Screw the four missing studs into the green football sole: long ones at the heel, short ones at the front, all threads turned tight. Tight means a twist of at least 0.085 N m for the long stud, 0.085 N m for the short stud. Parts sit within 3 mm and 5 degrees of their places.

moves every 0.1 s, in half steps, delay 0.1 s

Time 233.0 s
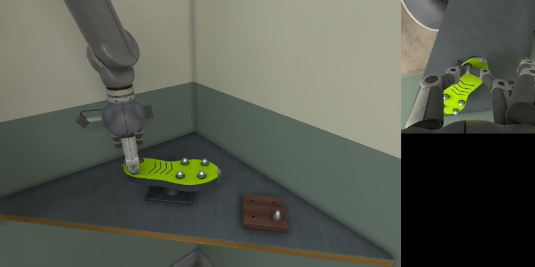C527 R455591379500600500487500599009t500482675i530608669m500514677r470607670e431435337

R499500498500604500500i500492505r500495503
R497500500500602500500i500492504r500496502
R497500500500602500500
R497498500500604500500i500496501r500497501
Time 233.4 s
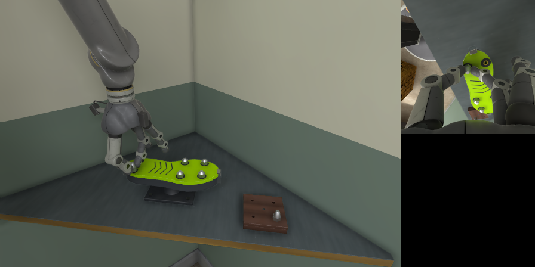C527 R455591379500600500563500578009t500482675i530599675m500514677r470601674e423436340

R497496500500604500500i500497501r500497501e450508517
R496496501500604500500
R496498501500602500500r500496501
R498500501500602500500
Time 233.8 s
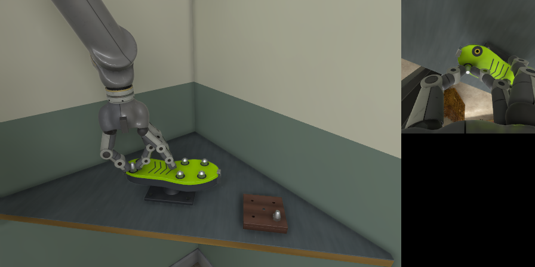C527 R455590379500600500600500508008t500483675i530595676m500515678r470597675e413438344

R498502501500604500500
R498506501500604500500
R498508501500600500500
R498508501500586500500
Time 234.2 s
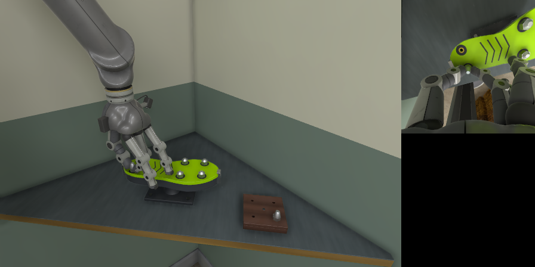C527 R454591379500600500574500433008t500483675i530595676m500515678r470594676e404443348

R498508501500572500500
R498508501500568500500e462528519
R500508500500568500500e462530519
R500508500499566498500e468528517
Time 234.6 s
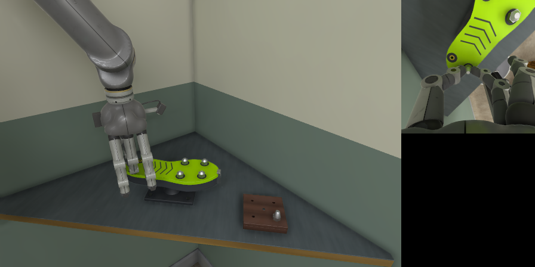C527 R454591379500600501526501403009t500483675i530595676m500515677r470594676e395447351

R500508500498566501500e469528516
R500508500498568501500e469530516
R500508500500562500500t500507498i500501500m500486495r500501500e471528515
R503508500499538498500t500503500i500505498m500492498r500506498e483520510
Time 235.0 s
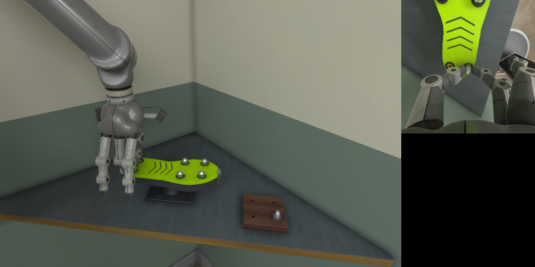C527 R454591379500600500475500403009t500483675i530595676m500516677r470594676e388452353

R504508499497514500500i500509495r500510495e496512508
R505508496i500511494r500511494e502506506
Rt500502499i500510494m500491497r500510495e504506505
hold
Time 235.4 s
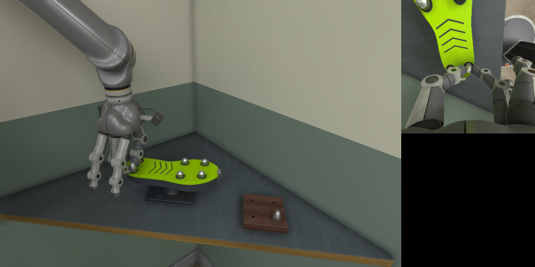C527 R454591380500600500464500407009t500484675i530605671m500516678r470605671e388453354

Ri500504497r500504498
R505508496500498500500t500502500i500502499m500494498r500501499
R505504496500496500500t500501500i500499501m500498499r500499500
R505500496499490498500t500499500m500501500r500499501
